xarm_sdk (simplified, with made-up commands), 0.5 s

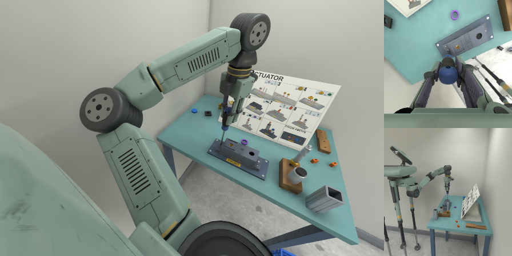R 610 135 201, 0 0 -100, -45 -89 0, 31. Base. Camera 226 45 486, 62 40 -68, 54 -84 0
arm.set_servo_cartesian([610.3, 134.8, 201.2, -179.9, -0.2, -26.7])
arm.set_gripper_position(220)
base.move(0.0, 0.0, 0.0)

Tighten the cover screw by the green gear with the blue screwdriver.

arm.set_servo_cartesian([610.0, 136.0, 199.2, -180.0, 0.1, -40.6])
arm.set_gripper_position(0)
base.move(0.1, -0.1, 0.0)
